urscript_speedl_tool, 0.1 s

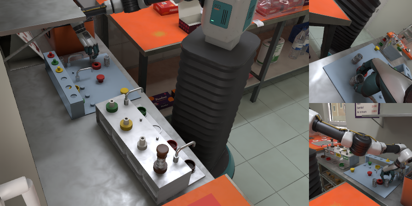R -281 978 1469, 0 100 0, 78 0 -63, 26, tips 15 25 125, 24 66 126, 7 66 126, -10 41 66, -22 39 59. Base. Camera 1834, 5 67 74, 100 -7 0

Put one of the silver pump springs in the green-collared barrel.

speedl(in_tool([0.000, 0.000, 0.000, 0.00, 0.00, 0.00]), a=5)
rq_move(228)
set_thumb([0.004, 0.052, -0.014])
set_index([0.000, -0.019, -0.010])
set_middle([0.004, -0.020, -0.009])
set_ring([0.001, 0.001, -0.022])
set_little([0.004, 0.000, -0.010])
set_base([0.000, 0.000, 0.00])
